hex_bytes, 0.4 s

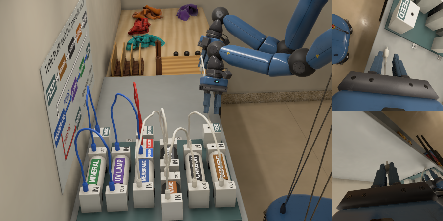R 141 734 1745, -34 87 -36, 73 0 -69, 13. L 147 780 1420, -12 87 -48, -96 -23 -18, 29. Base. Camera 848, -1 48 88, 100 3 0

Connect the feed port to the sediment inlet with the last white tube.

800800800800800800FFF7E57EA99880D7F37D2AE4800800800
